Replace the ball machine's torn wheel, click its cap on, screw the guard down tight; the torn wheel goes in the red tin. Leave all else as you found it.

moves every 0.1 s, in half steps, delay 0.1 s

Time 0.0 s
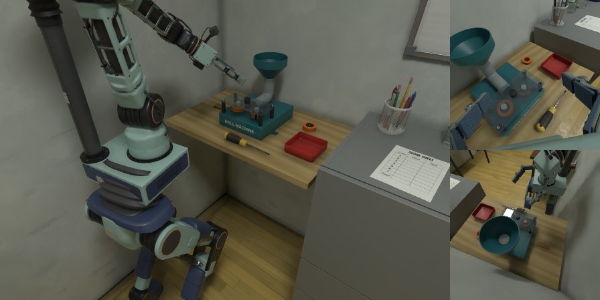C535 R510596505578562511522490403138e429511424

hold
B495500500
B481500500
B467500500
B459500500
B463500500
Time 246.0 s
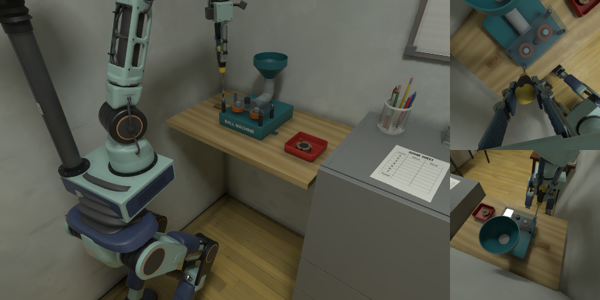C535 R495582527500600499538499407032e448513452

R498510502500548498500
R497506504500592500500
R501506504500612502500
R502508502502618502500
R498508502502620500500
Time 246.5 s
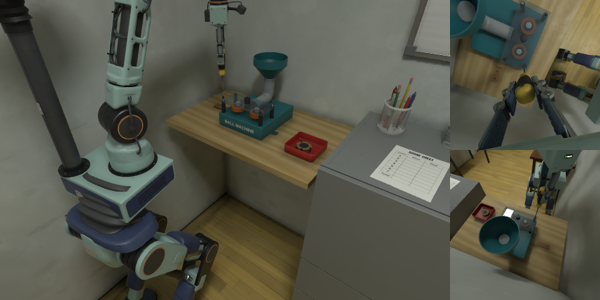C535 R494584527500600499484499401032e447513453

R497508504500618500500
R497508506500618500500
R502508502502618502500
R502508502502618502500
R502508502502618502500
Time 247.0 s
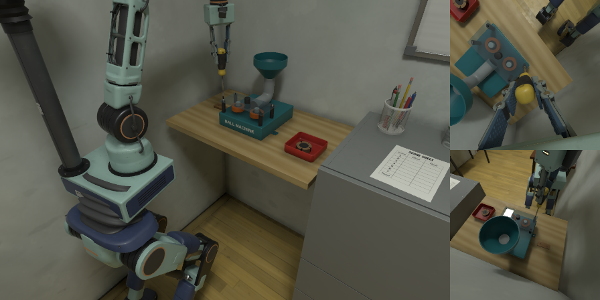C535 R494584527501600499405500469032e445513455

R500508502502618502500
R502508502502618502500
R501508504502618502500
R497508504502618500500
R499508504502618500500
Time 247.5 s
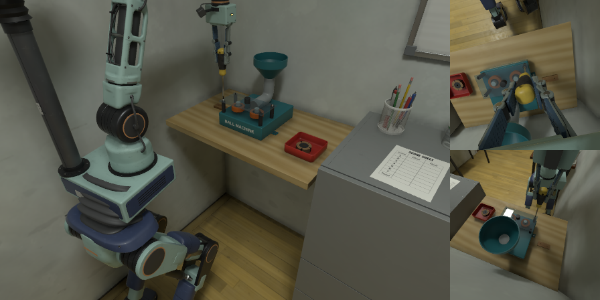C535 R495584528500600500429500570032e444513456

R500508502504618501500
R502508500504618503500
R500508500504616501500
R500508500504618501500
R500508502502618500500
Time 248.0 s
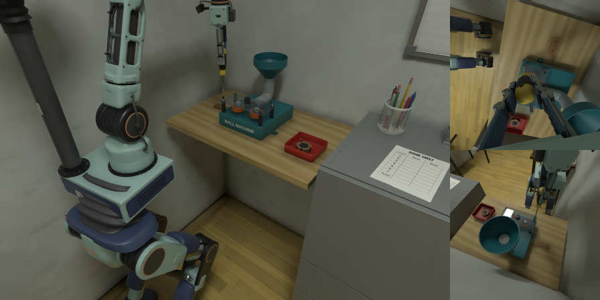C535 R495584527500600500529500596032e442513457

R500508502502618500500
R498508502502610498500
R498508500502570498500
R500508500502528500500
hold
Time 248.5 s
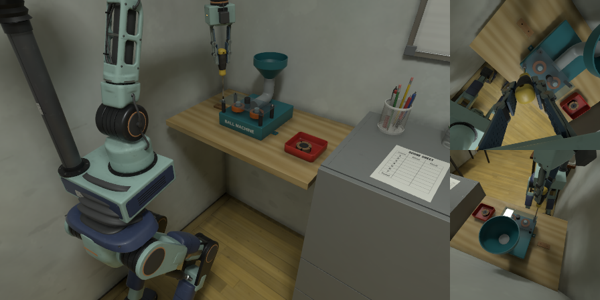C535 R495584527501600500594499533032e440513457

hold
R500494502
R499482504500492500500
R500482502500452500500
R500492500500408500500
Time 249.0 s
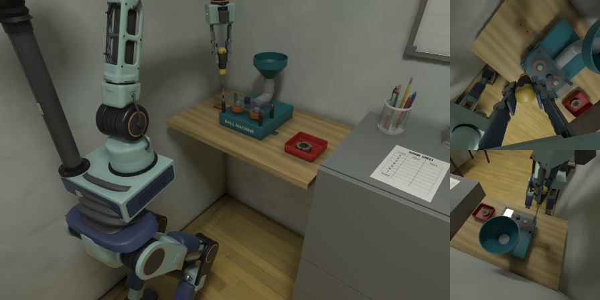C535 R495583527501600500594499533032e440513457

R504498501500388502500
R502500500500384502500
R502500500500384502500
R500500500500384500500
R500500500500384500500
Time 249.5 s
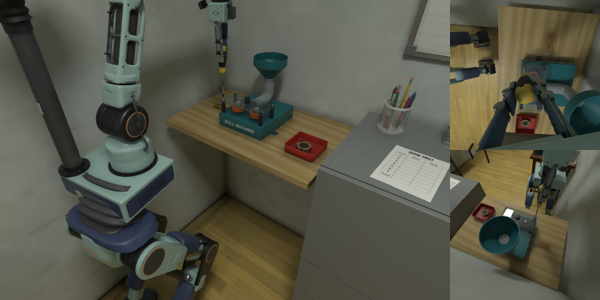C535 R495582527500600501525499597032e442513457

R498500500500386500500
R498498500500386500500
R500498500500384500500
R500500500500382500500
R502500500500382502500
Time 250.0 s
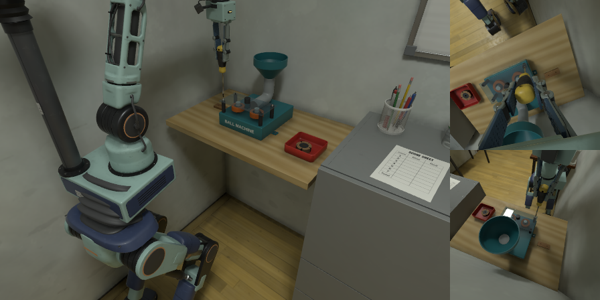C535 R495581527500600501427499568032e444513456

R498500500500382500500
R500500500500384500500
R500498502498384500500
R498500502498384500500
R498500500500384500500
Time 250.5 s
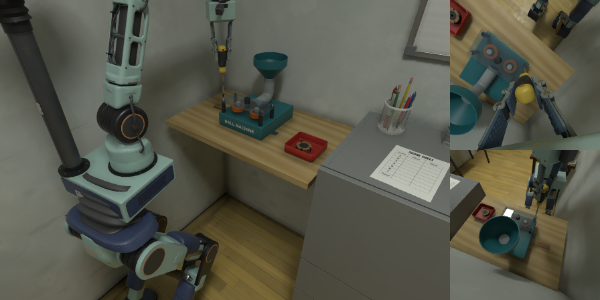C535 R495581527499600500406499466032e446513455

R498498498500384500500
R500498498500382500500
R502500500500382502500
R502500500500382502500
R500500498500392500500
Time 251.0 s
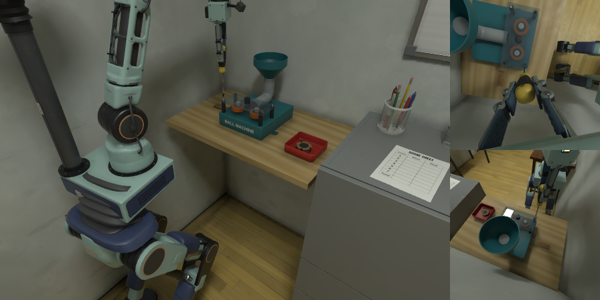C535 R495581527500600499486499401032e447513454

R498500498500434500500
R500498500500476500500
hold
R500500500
hold
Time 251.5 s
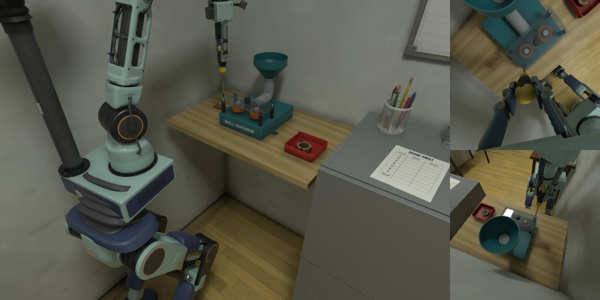C535 R495581527500600499538499407032e448513453

R499506496502500500500
R499512496
R498516498
R500516500500508500500
R500510500500548500500
